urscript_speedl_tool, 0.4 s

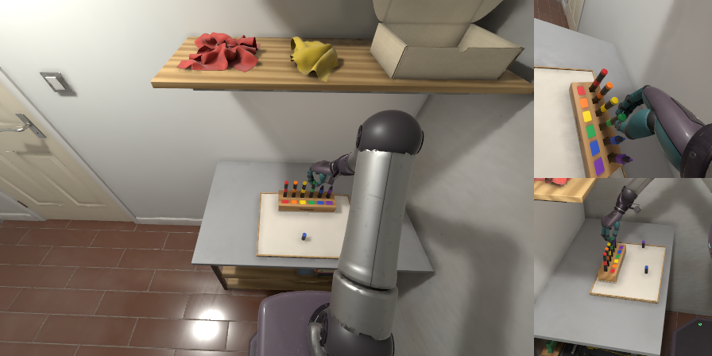R 206 704 581, -4 100 3, -68 -4 73, 8, tips 15 36 124, 24 58 125, 6 59 125, -10 43 56, -22 41 51. Base. Camera 868, 0 76 65, 100 0 0

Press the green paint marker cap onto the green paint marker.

speedl(in_tool([0.000, 0.000, 0.015, 0.00, 0.00, 0.00]), a=5)
rq_move(255)
set_thumb([-0.002, -0.023, 0.009])
set_index([0.001, 0.008, 0.004])
set_middle([0.001, 0.010, 0.005])
set_ring([0.000, 0.000, 0.000])
set_little([0.000, 0.000, 0.000])
set_base([0.000, 0.000, 0.000])
